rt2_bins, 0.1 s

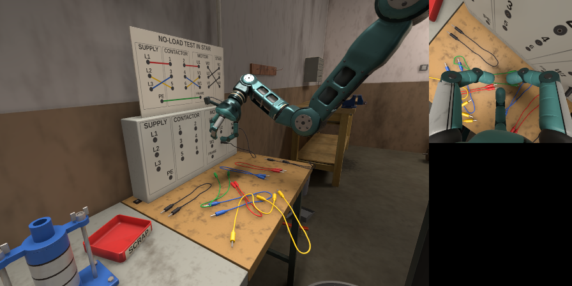R 569 54 188, 38 23 -90, 20 -97 -17, 25, tips 0 -21 137, 18 10 136, -18 11 136. Base. Camera 147 667 381, 55 -79 -27, -82 -57 -4

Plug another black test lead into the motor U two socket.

0 129 149 125 136 138 128 212 128 128 128 128 128 128 128 128 128 128 128 128
